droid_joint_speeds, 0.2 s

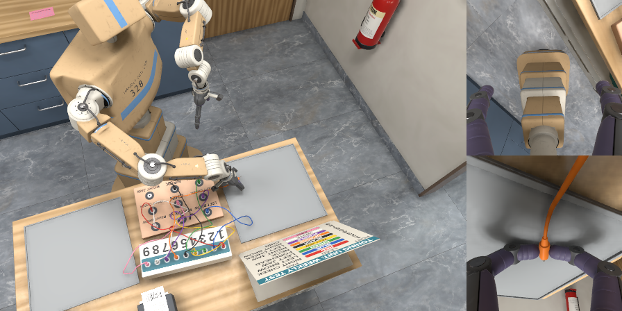R joints 76 26 -87 58 -57 0 -23, 551 -200 6, 26 33 -91, -79 62 0, 10, tips 0 -13 130, 0 13 130. L joints 118 -15 -103 78 -76 30 -87, 347 -18 188, 0 0 -100, 0 -100 0, 126, tips 0 75 146, 0 -74 147. Torso joints 531. Base. Camera 642 -785 1310, -9 47 -88, 97 26 3

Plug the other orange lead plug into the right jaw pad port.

[0.00, 0.00, 0.00, -0.01, 0.00, 0.01, -0.01, 0.95, 0.000, 0.006, 0.000, 0.000, -0.005, -0.006, 0.00, 0.00, 0.00, 0.00, 0.00, 0.00, 0.00, 0.00, 0.000, 0.000, 0.000, 0.000, 0.000, 0.000, 0.000, 0.000, 0.000, 0.00]
